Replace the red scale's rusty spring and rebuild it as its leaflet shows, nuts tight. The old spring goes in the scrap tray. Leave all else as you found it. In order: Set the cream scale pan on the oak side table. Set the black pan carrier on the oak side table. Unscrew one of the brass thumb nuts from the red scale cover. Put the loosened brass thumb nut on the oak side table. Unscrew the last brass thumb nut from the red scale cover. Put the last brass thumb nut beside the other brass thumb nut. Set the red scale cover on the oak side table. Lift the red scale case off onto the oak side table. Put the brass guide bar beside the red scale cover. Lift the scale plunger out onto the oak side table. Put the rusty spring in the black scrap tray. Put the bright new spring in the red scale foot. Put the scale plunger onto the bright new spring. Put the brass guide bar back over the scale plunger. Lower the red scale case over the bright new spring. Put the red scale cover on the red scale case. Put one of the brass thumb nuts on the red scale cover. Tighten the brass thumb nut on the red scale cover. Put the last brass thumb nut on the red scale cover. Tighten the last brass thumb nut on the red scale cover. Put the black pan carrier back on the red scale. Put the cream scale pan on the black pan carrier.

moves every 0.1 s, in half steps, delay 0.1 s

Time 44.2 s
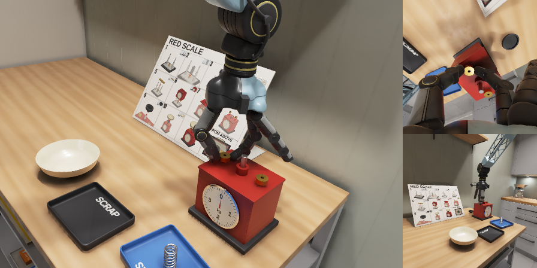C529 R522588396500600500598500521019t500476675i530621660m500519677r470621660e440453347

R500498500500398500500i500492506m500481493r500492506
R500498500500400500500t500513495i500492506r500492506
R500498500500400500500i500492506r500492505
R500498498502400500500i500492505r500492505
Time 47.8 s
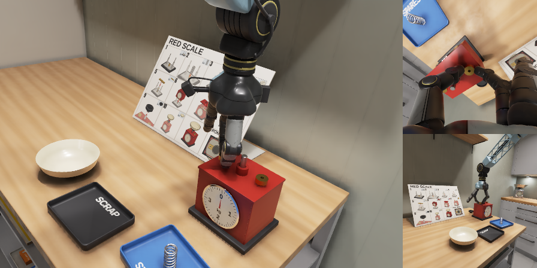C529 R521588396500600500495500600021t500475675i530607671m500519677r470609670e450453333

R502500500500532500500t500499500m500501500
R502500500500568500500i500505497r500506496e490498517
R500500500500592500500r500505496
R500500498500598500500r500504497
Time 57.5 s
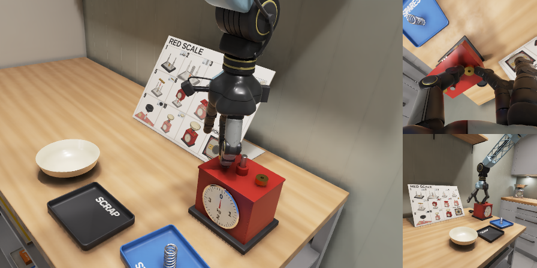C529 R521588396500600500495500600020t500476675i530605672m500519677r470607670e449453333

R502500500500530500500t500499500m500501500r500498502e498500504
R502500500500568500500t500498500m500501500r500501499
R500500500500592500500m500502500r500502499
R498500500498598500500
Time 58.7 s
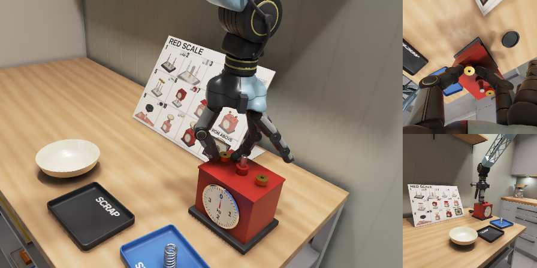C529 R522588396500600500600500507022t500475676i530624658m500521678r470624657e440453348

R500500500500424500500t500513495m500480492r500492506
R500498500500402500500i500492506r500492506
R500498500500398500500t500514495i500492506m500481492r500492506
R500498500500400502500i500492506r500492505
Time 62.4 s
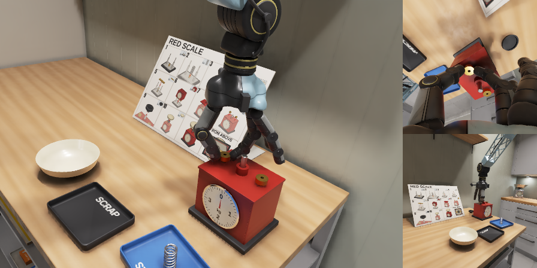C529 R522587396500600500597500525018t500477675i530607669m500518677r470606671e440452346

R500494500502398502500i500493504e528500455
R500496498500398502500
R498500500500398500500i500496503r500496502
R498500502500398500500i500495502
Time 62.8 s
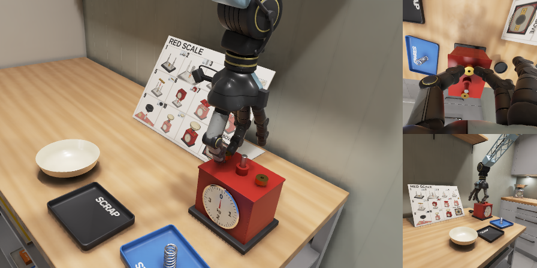C529 R522586396500600500548500588017t500477675i530599674m500518677r470598675e446452336

R498500500502404500500
R500500498500438502500
R500500498500476500500
R500500500
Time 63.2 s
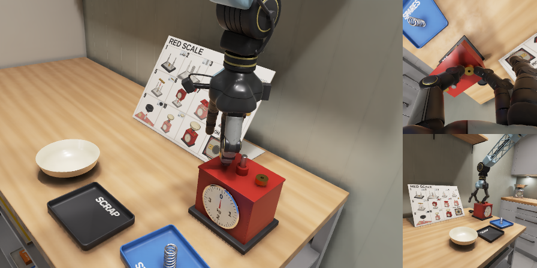C529 R522586396500600500495500600017t500477675i530594676m500518677r470595676e449453332

hold
hold
R500494500t500512496m500482493
R500490500
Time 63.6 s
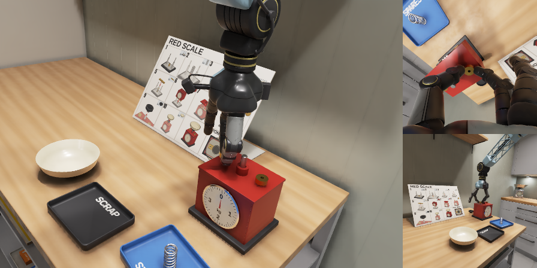C529 R522586396500600500495500600017t500477675i530594676m500518677r470595676e449453332

R500486500t500511496m500483493
R500488500
Rm500484493
hold
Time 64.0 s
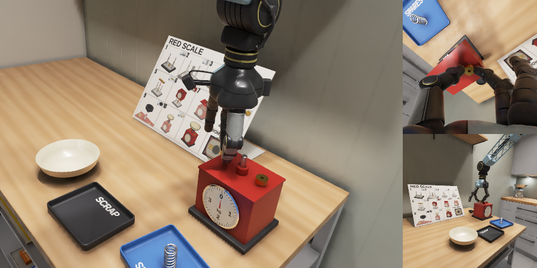C529 R522584396500600500495500600018t500477675i530594676m500518678r470595676e448452332

hold
R498482500
R492468501500506500500
R470478505500524500500
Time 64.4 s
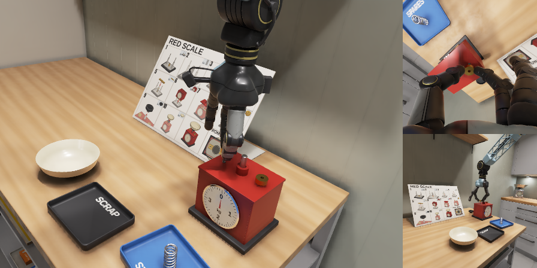C529 R521582396500600500496500600018t500477675i530594676m500518677r470595676e448451331

R449502511498544500500
R431522517498558500500
R425528518498562500500
R437540513500552500500
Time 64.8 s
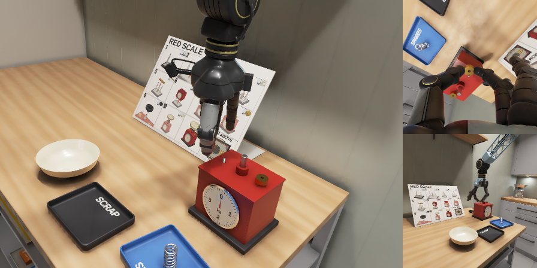C529 R511583398500600500528500596018t500477675i530594676m500518677r470595676e441447335

R455556509500538500500
R465580508498530500500
R465598508498530500500
R461608508500530500500
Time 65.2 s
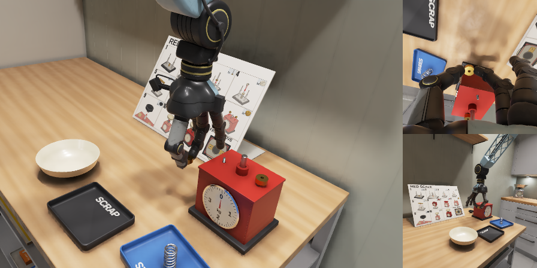C529 R501596400500600499554501584018t500477675i530594676m500518677r470595676e438448342

R464604506500530500500
R476584504500520500500
R488562503
R498540500e517520510
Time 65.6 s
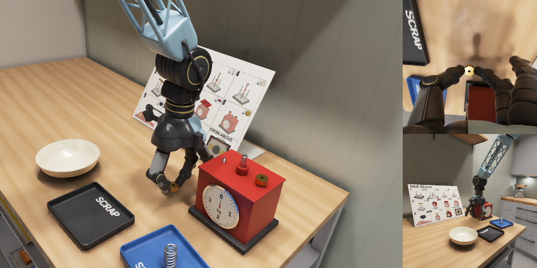C529 R495616402499600498568502574018t500477675i530594676m500518677r470595676e441457352

R498526498e513514505
R500512500e506506501
Re502502500
hold
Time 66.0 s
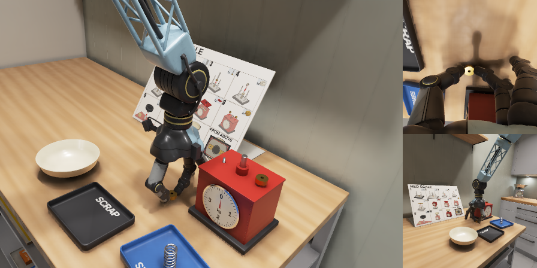C529 R495621401499600499567501574018t500477675i530594676m500518677r470595676e444460354

hold
Rt500508498m500488496
Rt500503499m500496499
Rt500499500m500501500
hold
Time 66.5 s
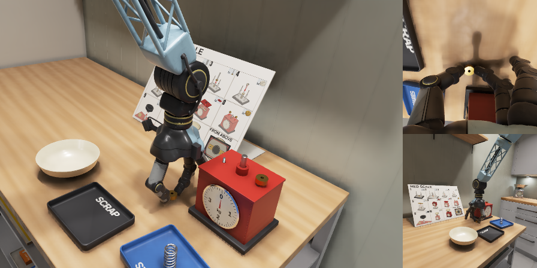C529 R495621401499600499567501574020t500476676i530594676m500519678r470595676e444460353

Rt500499500
Rt500499500m500500499
Rt500497500i500504498m500503500r500504498
R500482500t500494500i500512494m500507500r500512493
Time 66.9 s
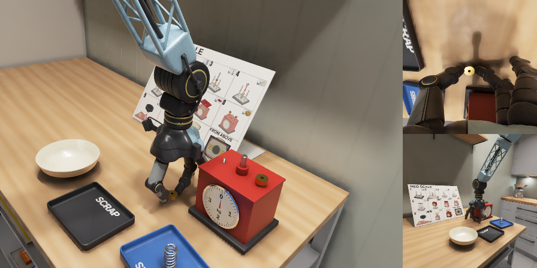C529 R495621401499600499567501574022t500475676i530594676m500520678r470595676e444460353

R500452500i500516491r500517491
R500420500t500497500i500520488r500516490
R504398498500502500500r500516489
R508388495500504500500t500501500i500510494r500511492
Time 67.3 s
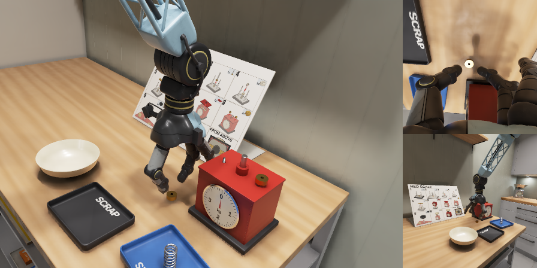C529 R495609401500600499567501574034t500470676i530612666m500527678r470612667e440455350

R512386495500506500500i500507495r500510492
R519400490498510500500i500507495r500505495
R536420482498520500500r500503497
R557438472500532502500r500505496
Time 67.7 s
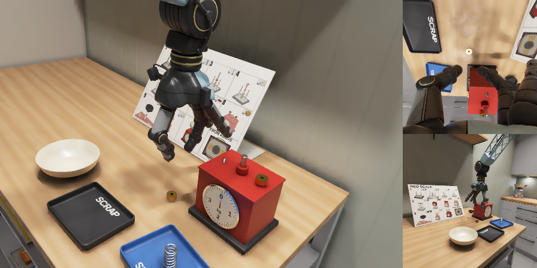C529 R498587400501600499572500570033t500471676i530623659m500527678r470621661e432445343

R578448460500542502500i500501499r500503497
R586454455500546500500r500504496
R580460460500544500500
R575472462500542500500r500501499
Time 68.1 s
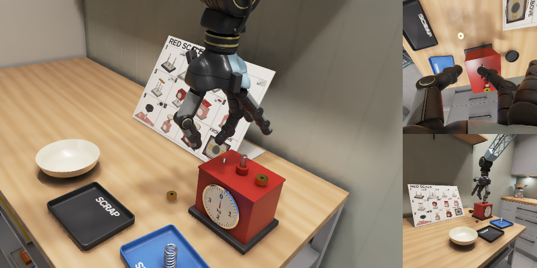C529 R514577392500600500589501546033t500471676i530624657m500527678r470624658e433444339

R576486460500544500500e532520495
R578502460500544498500e538526498
R576510460500542498500
R565520467500536498500
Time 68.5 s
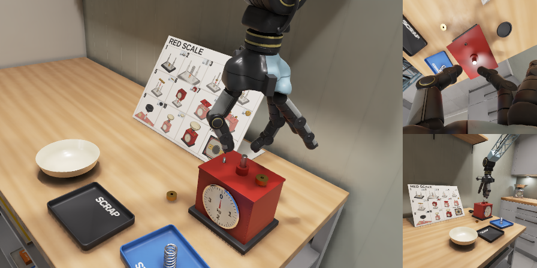C529 R529575384500600500599500516033t500471676i530625657m500527678r470625657e439447338

R553530472500530498500
R534530482500518498500
R515518490500508498500
R502504500
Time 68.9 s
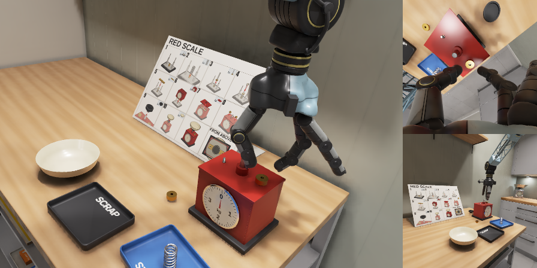C529 R539580379500600500600500498033t500471676i530625657m500527678r470625657e446454339

hold
hold
hold
R498520498
R500538498t500501500m500499500
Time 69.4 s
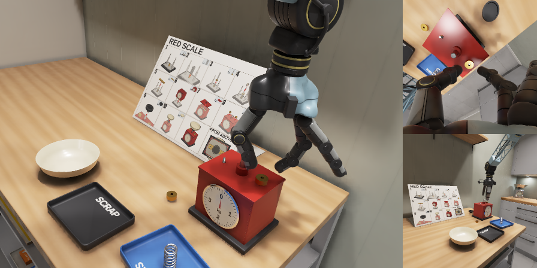C529 R539580379500600500600500498033t500471676i530625657m500527678r470625657e446454340

R500542498t500505500m500495500
R500528498t500508500m500492500
R498514498t500504500m500496500
Rt500505500m500495500
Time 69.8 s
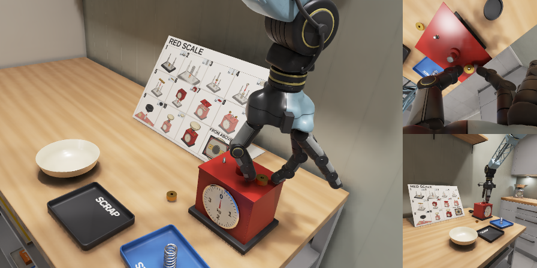C529 R539587378500600500600500498026t500474676i530625657m500524678r470625657e448456341

Rt500501500m500499500
Rt500507498i500497503m500489497r500497503
Rt500514494i500493506m500479491r500493506
Rt500519492i500493506m500472487r500493506
Ri500492506m500474488r500492506
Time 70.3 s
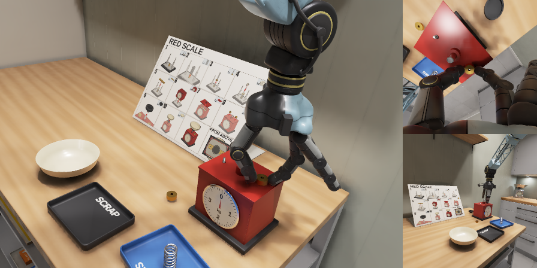C529 R539588378500600500600500498019t500477675i530621661m500519677r470621660e449456341

R500500502500498500500t500519493i500492506m500473488r500492506
R500500502500492500500i500492506r500492506
R500500502500458500500i500492505r500492505
R500500502502422500500i500492505r500492505
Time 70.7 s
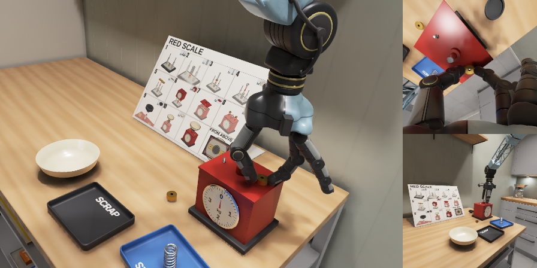C529 R539588378500600500600500503018t500477675i530612667m500519677r470612667e449456340

R500500502502402502500i500492505r500492505
R500500502500398500500i500492505r500492505
R500500502500398500500r500492504
R498500502502400500500
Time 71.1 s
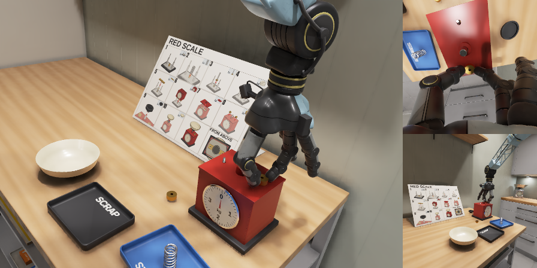C529 R539588378500600500576500566018t500478675i530602673m500519677r470602673e453456333

R498502502502402502500
R498500502500402500500r500496502
R498500500500416500500
R498500500500452500500
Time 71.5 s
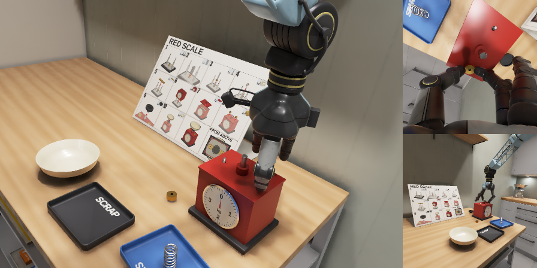C529 R539588379500600500523500597018t500478675i530600675m500519677r470597675e456457327

R498500500500484502500
hold
hold
Rt500511496m500483493
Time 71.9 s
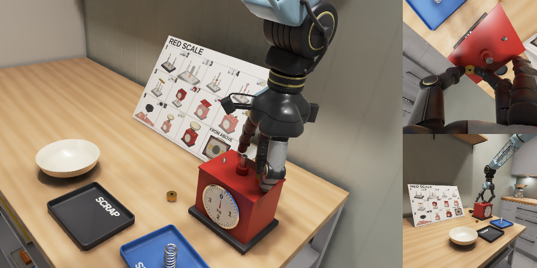C529 R539588379500600500501500600018t500478675i530600675m500519677r470595677e457457325

Rt500502499m500497499
R498502500500504500500t500499500m500501500
R498502500500510500500
R498500500500542500500t500499500
R500500500500576500500t500499500m500501500
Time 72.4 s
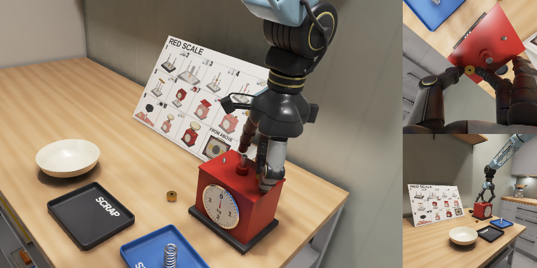C529 R539588379500600500504500600022t500476675i530600675m500521678r470595677e457457325

R500500500500596498500t500498500m500502500e485496528
R500500500500600498500
R500498498500598500500t500498500
R500498500500598500500t500499500i500503498m500502500r500504498
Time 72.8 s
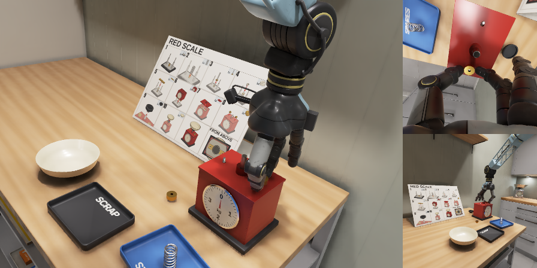C529 R539588379500600500561500579025t500474676i530600675m500522678r470595677e454456331

R502500500498598500500t500503500i500525482m500497500r500530480
R500500498498598500500t500504500m500496500
R500500500500586500500t500504500
R500500500500550500500t500501499i500507494m500498499
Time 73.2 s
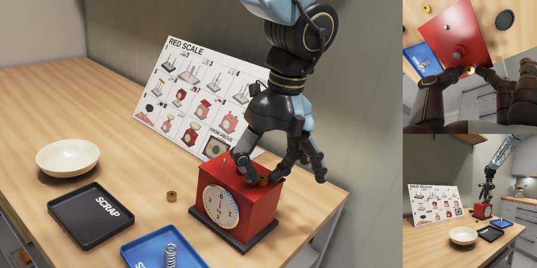C529 R539588379500600500598500521023t500475676i530617663m500521678r470616664e450457338

R500500500500504500500t500506497i500497502m500490496r500498502
R500500500500452500500t500512496i500493506m500483493r500494505
R500498500500416500500t500514495i500492506m500481492r500492506
R500498500500400500500i500492506m500481493r500492506
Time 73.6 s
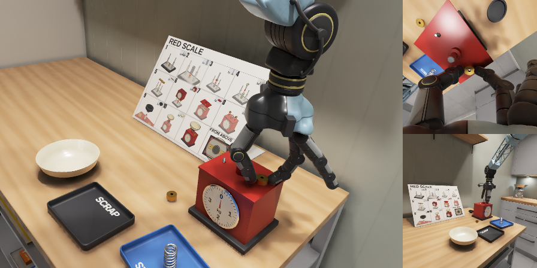C529 R539588379500600500599500512020t500476675i530621660m500520677r470621660e450457339

R500498500502398500500i500492506m500480492r500492506
R500498500502400500500i500492505r500492505
R500498500500400500500i500492505r500492505
R498498500500400500500i500492505r500492505
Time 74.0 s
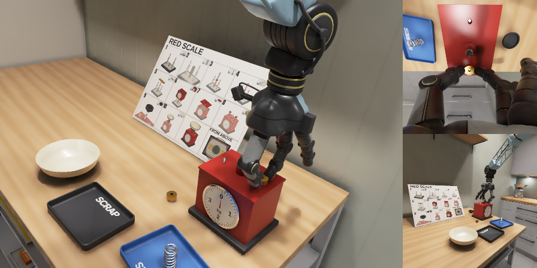C529 R539588379500600500567500574019t500477675i530611667m500519677r470612667e453456332

R498498500500402500500i500492505r500492504
R500498500502424502500t500507498i500498501m500490497r500498501
R500498500500462502500t500499500i500504497m500499500r500504497
R500498500500490500500m500501500
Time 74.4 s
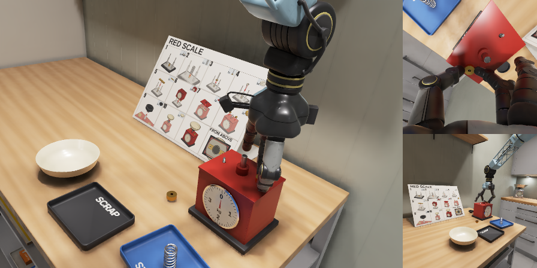C529 R539588379500600500507500600019t500477675i530603673m500519677r470603672e456457325

R498500500t500499500
R500500498500524500500t500499500r500502499
R500500500500562500500t500499500m500501500
R500500500500590500500m500500499e487496527
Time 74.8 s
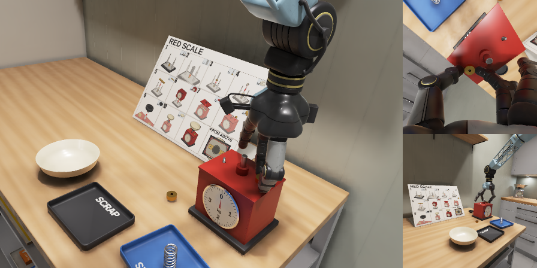C529 R539588379500600500508500600023t500475675i530608669m500522678r470608668e456457325

R498500500500598500500
R502500498498598500500i500507496m500502500r500507496
R500500500498598500500t500499500i500509494r500508495
R500498500498598500500t500500501i500515489m500502501r500515489
